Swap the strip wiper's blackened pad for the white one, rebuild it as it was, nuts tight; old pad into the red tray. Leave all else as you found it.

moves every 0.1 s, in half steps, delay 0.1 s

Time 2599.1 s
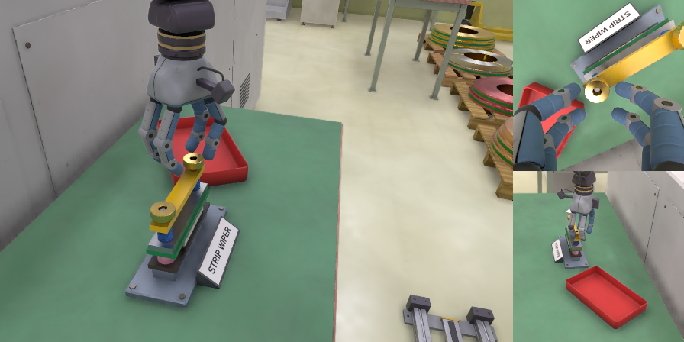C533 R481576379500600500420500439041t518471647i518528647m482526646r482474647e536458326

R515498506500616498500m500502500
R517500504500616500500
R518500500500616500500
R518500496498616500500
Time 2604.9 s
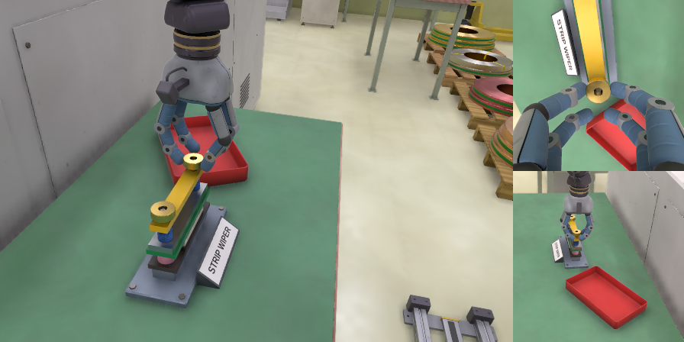C533 R484576380500600500400500510025t519479647i518521646m482514645r482485645e537458326

R481498496502382502500t499506498i501494498m500499499r500501499
R483500492500382500500i501493498
R485500490500382500500t500508497i501492497m500497499r500503499
R488500485502382500500t500510497i501490497m500495499r500505499
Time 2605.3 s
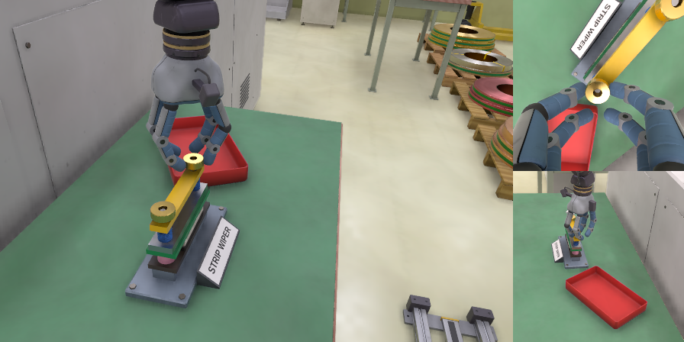C533 R480576379500600500425500434025t519479647i518520646m482514644r482485644e536458325

R490498485502382500500t499507498i501493498m500499500r500501500
R492498485502382502500t499508498i501493498m500499500r500501500
R498500482500380500500t499509497i501490497m500499499r500501499
R502500482500384500500t499507498i502493498m500502500r500498500
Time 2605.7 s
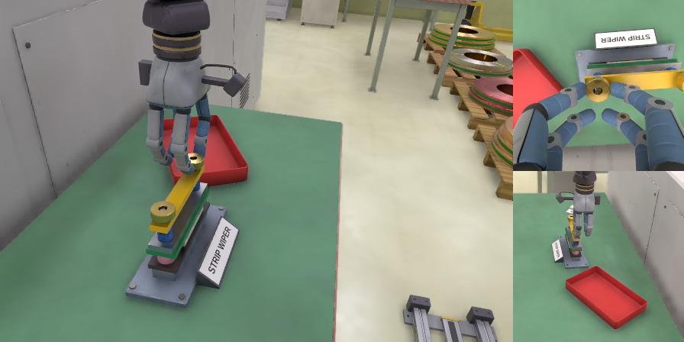C533 R479576377500600500487500401025t519479647i518521646m482511644r482488644e535458324

R502500484500404500500i502492498m500501500r500499500
R505500489500430500500i502492498
R503500494500460500500t500508497i502490497m500499500r500501500
Rt500509497i502490497m500498500r500502500
